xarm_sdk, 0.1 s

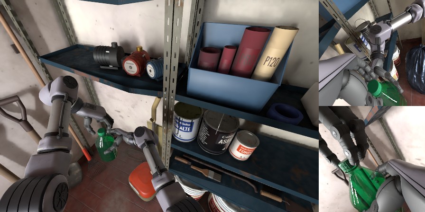R 676 172 951, -25 90 -36, 96 27 1, 76, tips 14 1 124, 25 91 126, 5 94 125, -15 93 121, -37 88 109. L 677 166 1045, -8 2 -100, -14 99 4, 45, tips 15 -17 124, 23 -77 125, 5 -76 125, -11 -40 65, -27 -37 59. Base. Head -10 40. Camera 243 -15 1518, 75 -13 -64, -17 -98 0
right.set_servo_cartesian([675.7, 172.3, 950.6, 179.2, -69.0, 106.6])
right.set_gripper_position(675)
right.move_thumb(13.9, 1.5, 124.2)
right.move_index(24.6, 91.5, 125.5)
right.move_middle(5.0, 94.0, 125.1)
right.move_ring(-14.9, 93.2, 121.3)
right.move_little(-36.6, 87.6, 109.4)
left.set_servo_cartesian([676.9, 166.1, 1045.2, 178.0, -4.5, -171.8])
left.set_gripper_position(395)
left.move_thumb(15.3, -16.9, 124.1)
left.move_index(23.2, -76.8, 125.3)
left.move_middle(5.0, -76.3, 125.3)
left.move_ring(-11.3, -40.2, 65.1)
left.move_little(-27.0, -37.4, 58.9)
base.move(0.0, 0.0, 0.0)
head.move(-10.1, 40.1)

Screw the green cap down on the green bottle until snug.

right.set_servo_cartesian([675.9, 172.4, 950.8, 179.2, -69.0, 106.6])
right.set_gripper_position(544)
right.move_thumb(15.6, 35.9, 121.2)
right.move_index(24.6, 73.2, 125.5)
right.move_middle(4.0, 83.0, 124.1)
right.move_ring(-14.9, 85.2, 122.3)
right.move_little(-36.9, 87.2, 110.0)
left.set_servo_cartesian([677.9, 165.9, 1057.2, 178.0, -4.5, -171.8])
left.set_gripper_position(393)
left.move_thumb(15.2, -16.6, 124.1)
left.move_index(23.0, -76.6, 125.3)
left.move_middle(5.0, -75.7, 125.3)
left.move_ring(-11.5, -40.4, 65.6)
left.move_little(-27.4, -37.6, 58.5)
base.move(-0.1, 0.0, 0.0)
